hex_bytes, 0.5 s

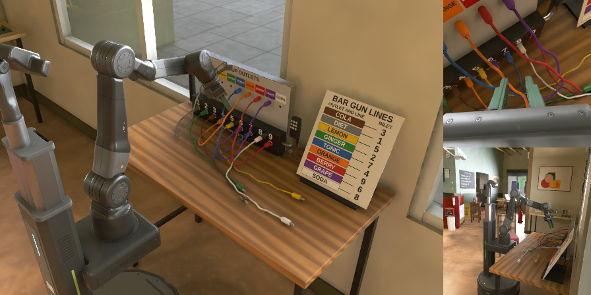R 20 837 1545, 48 87 15, 30 0 -96, 27. Base. Camera 1061, 0 56 83, 100 0 0

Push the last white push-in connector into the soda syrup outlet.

880E0F8E2631810B2BC12800800800
